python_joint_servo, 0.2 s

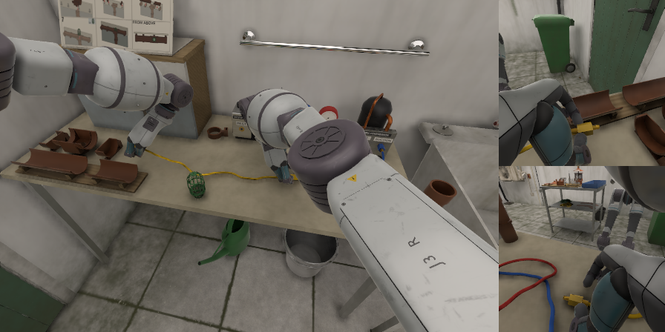R joints 109 -18 -125 19 -71 114 35, 799 37 27, 16 -49 -86, -98 -20 -6, 20, tips 24 30 133, 25 86 135, 8 55 93. L joints 128 43 -131 70 -82 103 32, 721 558 78, 6 52 -85, 100 1 7, 5, tips 23 -39 133, 27 -72 133, 9 -56 79. Torso joints 415. Base. Head 16 43. Camera 223 22 591, 70 20 -69, 27 -96 0
right.servo_j([1.910, -0.317, -2.179, 0.338, -1.247, 1.989, 0.611])
right.gripper.move(0.020)
right.move_thumb(0.024, 0.030, 0.133)
right.move_index(0.025, 0.086, 0.135)
right.move_middle(0.008, 0.055, 0.093)
left.servo_j([2.234, 0.757, -2.280, 1.216, -1.435, 1.793, 0.567])
left.gripper.move(0.005)
left.move_thumb(0.023, -0.039, 0.133)
left.move_index(0.027, -0.072, 0.133)
left.move_middle(0.009, -0.056, 0.079)
torso.move(0.415)
base.move(0.000, 0.000, 0.000)
head.move(0.271, 0.756)

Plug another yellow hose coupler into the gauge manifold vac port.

right.servo_j([1.862, -0.323, -2.128, 0.281, -1.334, 1.978, 0.582])
left.servo_j([2.229, 0.757, -2.280, 1.214, -1.435, 1.790, 0.565])
left.gripper.move(0.000)
left.move_thumb(0.029, -0.065, 0.119)
left.move_index(0.031, -0.051, 0.121)
left.move_middle(0.009, -0.055, 0.079)
torso.move(0.417)
